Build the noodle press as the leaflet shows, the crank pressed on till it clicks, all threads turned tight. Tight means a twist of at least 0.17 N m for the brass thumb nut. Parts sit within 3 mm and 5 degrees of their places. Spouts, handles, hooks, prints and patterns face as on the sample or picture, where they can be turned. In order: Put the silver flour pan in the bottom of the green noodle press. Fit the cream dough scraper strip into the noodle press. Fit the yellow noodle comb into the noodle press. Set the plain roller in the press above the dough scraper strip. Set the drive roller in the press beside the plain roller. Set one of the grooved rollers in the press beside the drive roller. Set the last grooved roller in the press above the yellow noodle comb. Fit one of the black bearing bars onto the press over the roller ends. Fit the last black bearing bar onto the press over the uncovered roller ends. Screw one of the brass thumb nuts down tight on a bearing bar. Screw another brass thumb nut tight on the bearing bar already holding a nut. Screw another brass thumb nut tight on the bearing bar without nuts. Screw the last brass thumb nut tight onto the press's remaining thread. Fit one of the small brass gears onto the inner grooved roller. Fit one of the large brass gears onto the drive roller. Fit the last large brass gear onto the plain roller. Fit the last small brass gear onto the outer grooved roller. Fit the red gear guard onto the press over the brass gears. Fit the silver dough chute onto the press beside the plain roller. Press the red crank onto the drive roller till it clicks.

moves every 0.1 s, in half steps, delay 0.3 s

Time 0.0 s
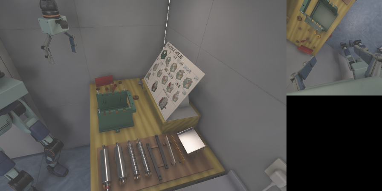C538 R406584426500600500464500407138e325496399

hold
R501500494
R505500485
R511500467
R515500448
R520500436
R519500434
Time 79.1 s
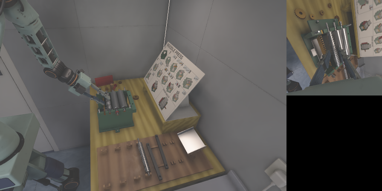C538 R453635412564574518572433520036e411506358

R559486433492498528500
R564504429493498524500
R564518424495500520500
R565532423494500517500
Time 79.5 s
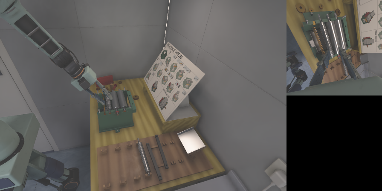C538 R461627399547588512584452523036e404498339

R564538424494498513500
R564544424496498511500
R564544424497500510500
R562544425497500510500
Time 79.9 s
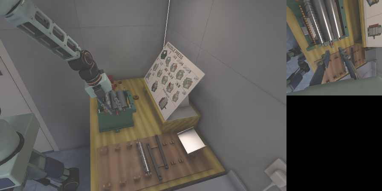C538 R474631383533594508591466525036e415501332

R562544425497500510500
R564544424497500510500
R564544424497500510500
R560540431497500510500
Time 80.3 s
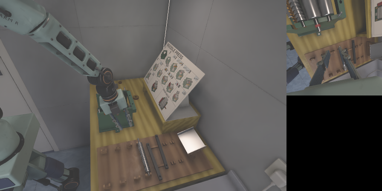C538 R488641366524597506593475526036e430508324

R554536437495500509500
R541528452497500505500
R525518471499502502500
R511508486
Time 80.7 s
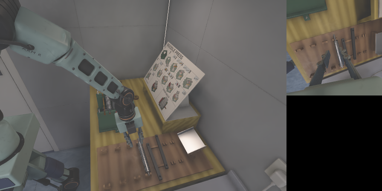C538 R500649352517598505595483527036e441515315

R505502496498500499500
hold
hold
hold
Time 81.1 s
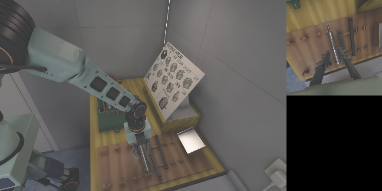C538 R506654345514599503595486527036e446521311

hold
hold
R500510500
R502522501
R503530502
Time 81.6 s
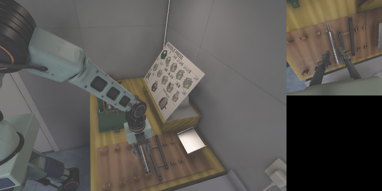C538 R506654345514599503595486527036e446521311

R506532501499500502500
R504528500
R503520502
R502512501
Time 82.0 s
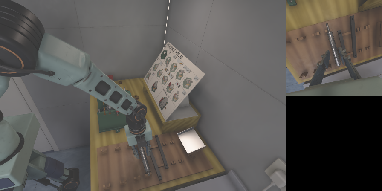C538 R507660345513599502595487527036e449524312

hold
hold
R500498500500500500476
hold
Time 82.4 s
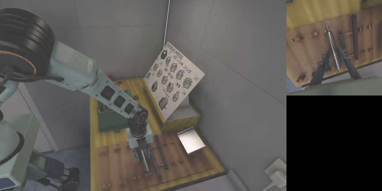C538 R507663345513599502595487527036e451526313

hold
hold
hold
hold
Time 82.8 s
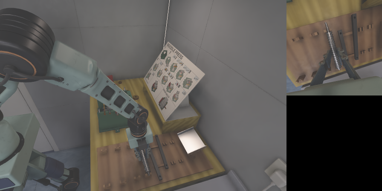C538 R507663345513599502595487527024e451526313

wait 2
R498488499
R498474499
R498460503501500498500
R493452508502500497500
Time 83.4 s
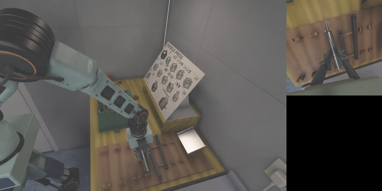C538 R507662345513599502595487527024e451526313

R488448516500500496500
R480448521500500496500
R471442532502500492500
R462434540504500489500
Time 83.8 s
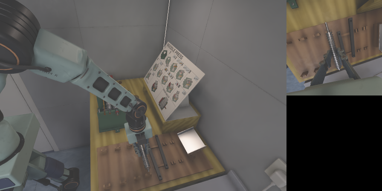C538 R506652347515599503595485527024e445519313

R453432551504500486500
R449434558504500486500
R443442564505500484500
R438452568506500483500
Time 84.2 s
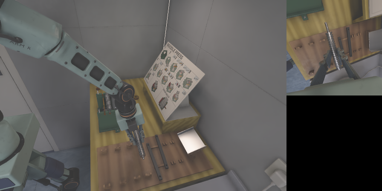C538 R499641354522597505594477526024e435511316

R434466570504498481500
R433476572504498481500
R437486570506500483500e446488535
R439496566508502484500
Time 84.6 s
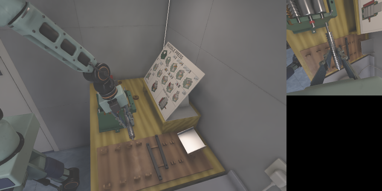C538 R485629370537593509589462525024e413499328

R439502566508500484500
R437506570506500483500
R437506570506500483500
R434506575507500481500
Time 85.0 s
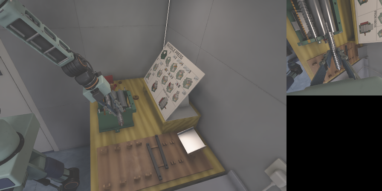C538 R472627385549586513583449524024e403497335

R433504572507500481500
R437504570508500484500
R449508558507500485500
R462514540504500489500
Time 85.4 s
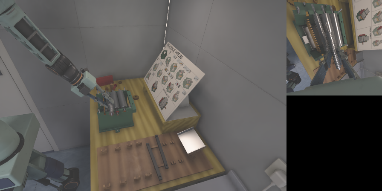C538 R458628401562577516574436521024e404500345

R475518527
R487522513501498498500
R495518504
R500508500501500498500
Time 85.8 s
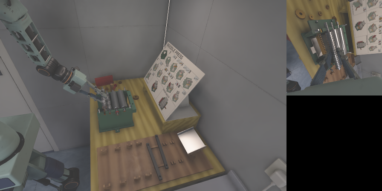C538 R449631411568571519568429519024e408504357

hold
R498498499
hold
hold
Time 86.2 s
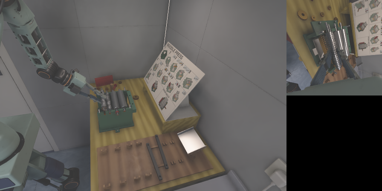C538 R449634411569570519567429519024e410506360

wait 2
R500502500
R500506500501502498500
R500508500
R500508500
R500508500
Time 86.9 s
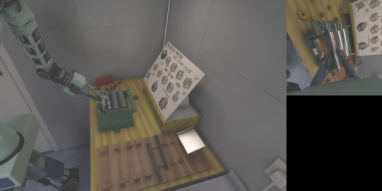C538 R449634411569570519567428519024e410507361

R500506500
hold
R498500499
hold
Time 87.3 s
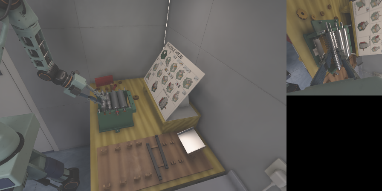C538 R449636412569569519567428518024e411508362

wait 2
R500504500
R500510500
R500512500497500501500
R498510499
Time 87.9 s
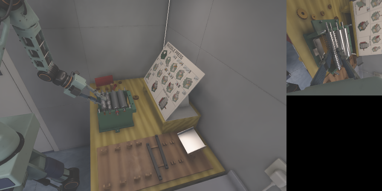C538 R449637411569570519567428518024e412509363

R498506499500500500500
hold
hold
R500502500500500500510
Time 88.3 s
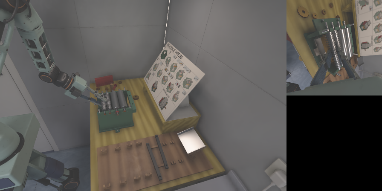C538 R449639412569570519567428519024e413510365

R500502500500500500506
hold
hold
hold
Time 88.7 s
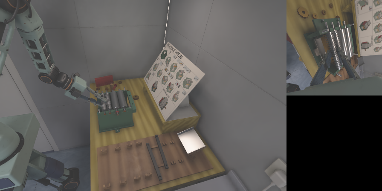C538 R448639412569570519567428519030e414511365

hold
R492490498
R485480493499500502500
R487470487499500506500
R499466483496502514496
R521462473493502524500
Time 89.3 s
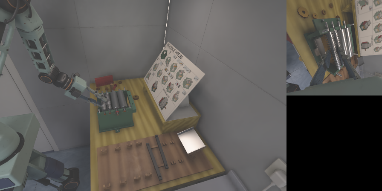C538 R447638411569570519567428519030e412509363

R541462466492502533500
R559468461493502535500
R566478460492502533500
R573490456492502528500
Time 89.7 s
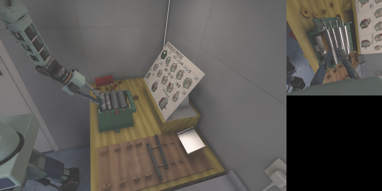C538 R449631406559579515576439521026e405500347

R578502449493502526500
R582514445494500525500
R582524445495500520500
R580532445496500514500e580530469
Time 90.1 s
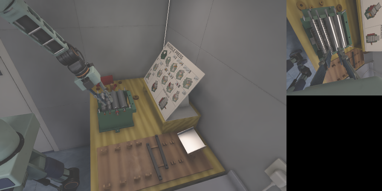C538 R464627396539592509589460521026e409499337

R580536445496500511500
R580536445496500511500
R580536448497502510500
R581538446497502510500
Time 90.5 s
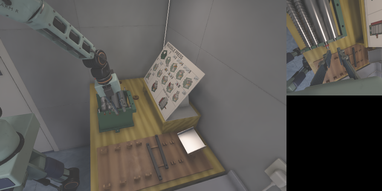C538 R481633384525597506594474522026e427506330

R580538445497500510500
R580536445497500510500
R580536448497502510500
R580538448497502510500
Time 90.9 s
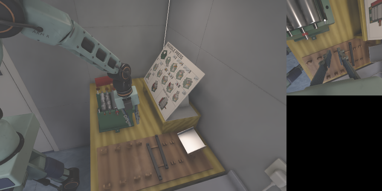C538 R497640374517598503596483522026e439513325

R580538448497500510500
R575534449497500510500
R570532453497502510500
R554524465499502506500
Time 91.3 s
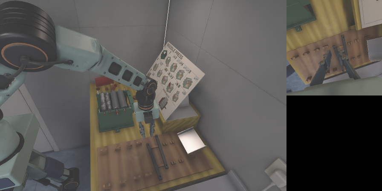C538 R516649361507600500597493522026e455531318

R537516478499500502500
R518506490498500499500
R507502497498500499500
hold
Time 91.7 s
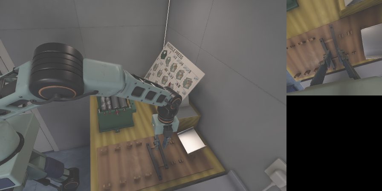C538 R530655352500600499598501521026e463543316

hold
hold
hold
hold
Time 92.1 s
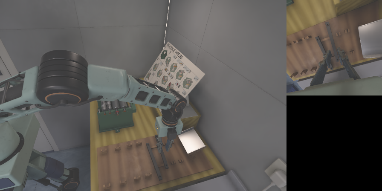C538 R531655352500600498598501521026e463544316

R500512500
R502522501
R502532501
R501532503
R499528502
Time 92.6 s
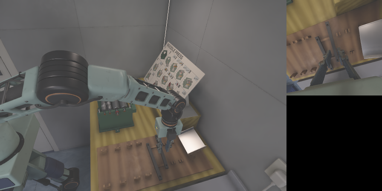C538 R531658352500600498598501521026e464545317

R499522502
R500512500
hold
hold
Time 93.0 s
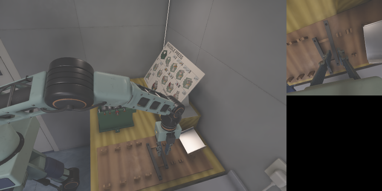C538 R531664352500600498598500521026e466548317

R500500500500500500474
hold
hold
hold
hold
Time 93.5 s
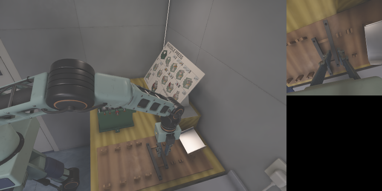C538 R531664352500600498598500521019e466549317

hold
hold
hold
R500486500
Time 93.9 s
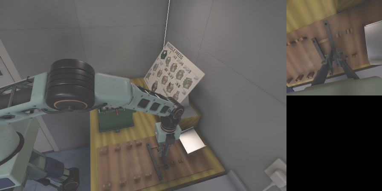C538 R531664352500600498598500521013e466549317

R497472501
R492458505500506500500
R484452511500512500500
R465452523502522501500
R449454535502532501500e470448507
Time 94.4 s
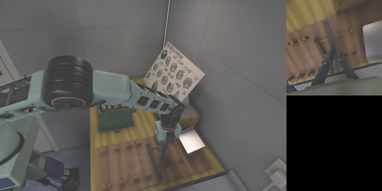C538 R530659352500600498598500519013e464545317

R434450544500542500500
R424446548500548500500
R421444550500552500500
R421444550501552503500
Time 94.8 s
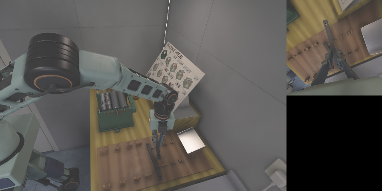C538 R520649359501600499600499496013e457533320

R421446550501552503500
R420446552501552503500
R420446552502552501500
R420450552500552500500
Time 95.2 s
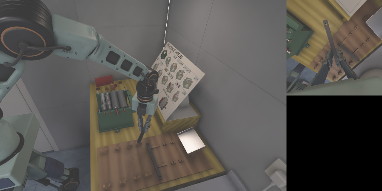C538 R503637370501600499591499458013e444518327

R417456553499554502500
R415464556501556503500
R416474554502554501500
R421482550502552501500
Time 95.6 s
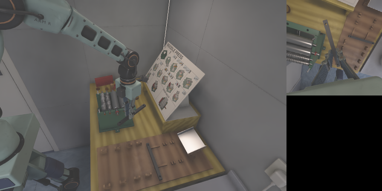C538 R485627382501600498567498426013e430508334

R435494542502542501500
R455508529499530502500
R475518518499518502500
R489522507502508501500
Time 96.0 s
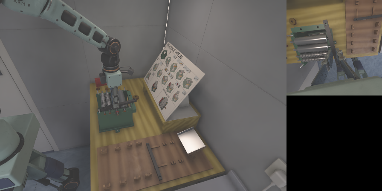C538 R468623392501600499535499406013e420504339

R497514501
hold
hold
hold
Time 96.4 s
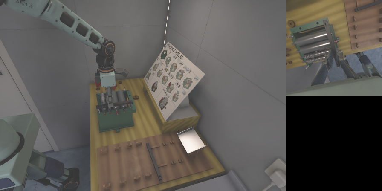C538 R465627395500600499527499404013e420504341

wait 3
R500502500
R498506499
R498508499
R500508500
R500506500
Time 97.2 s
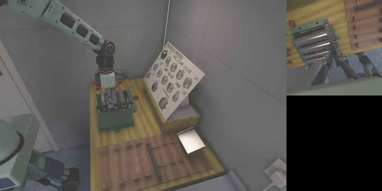C538 R465628395500600499527499404013e421505341

R500506500
hold
hold
hold
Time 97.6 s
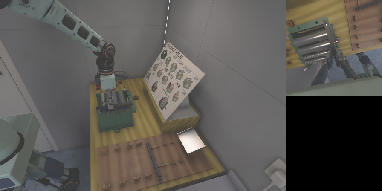C538 R465629395500600499527499404013e422505342

R500502500495502497500
R500506500490502497500
R500510500491500499500
R501512498496500500500
